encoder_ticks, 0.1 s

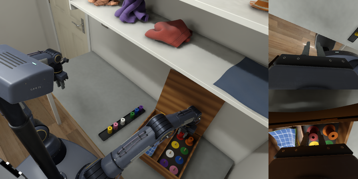R joints 17 49 -15 54 -7 69 -17, 572 -470 871, 1 0 -100, -13 -99 0, 28. L joints -10 -1 -15 104 -21 76 0, 362 317 1042, 0 0 -100, 0 -100 0, 23. Torso joints 472. Base. Camera -142 -393 1835, 65 28 -70, 48 -87 10
2244,2604,1876,2663,1969,2829,1856,28,1933,2041,1878,3228,1812,2912,2048,23,472,0,0,2048

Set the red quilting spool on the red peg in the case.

2243,2603,1875,2665,1969,2828,1857,43,1933,2041,1878,3228,1812,2912,2049,23,472,0,0,2048
